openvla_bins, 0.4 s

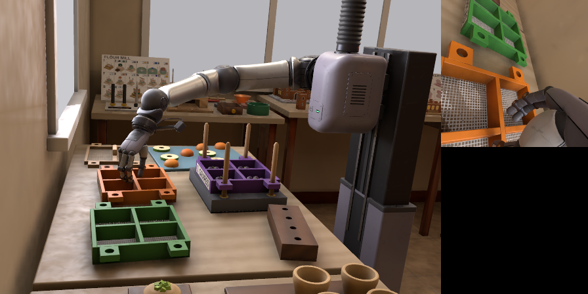R -217 72 1158, -7 96 26, -45 20 -87, 37, tips 12 15 104, 20 64 106, 5 64 106, -8 34 55. Base. Camera 420, 7 -97 -25

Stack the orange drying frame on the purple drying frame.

128 135 130 127 128 128 71 128 132 128 128 123 128 128 122 128 128 128 128 128 128 128
